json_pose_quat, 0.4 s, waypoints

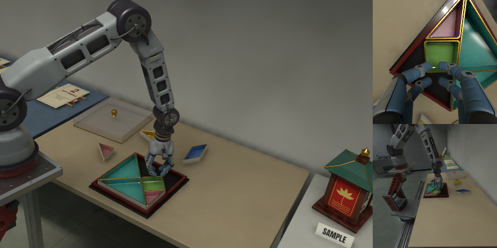R 636 -165 74, -5 4 -100, -79 60 6, 13, tips 18 -14 146, 18 14 147, -18 14 146, -18 -15 147. Base. Camera -315 -974 1027, 70 51 -51, 63 -77 9
{"arm": {"position": [0.636, -0.165, 0.074], "rotation": [0.012, 0.444, -0.896, -0.028], "gripper": 0.013, "thumb": [0.018, -0.014, 0.146], "index": [0.018, 0.014, 0.147], "middle": [-0.018, 0.014, 0.146], "ring": [-0.018, -0.015, 0.147]}, "base": [0.000, 0.000, 0.000]}

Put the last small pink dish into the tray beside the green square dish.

{"arm": {"position": [0.627, -0.014, 0.088], "rotation": [0.008, 0.469, -0.883, -0.018], "index": [0.018, 0.015, 0.146], "ring": [-0.018, -0.015, 0.146]}}
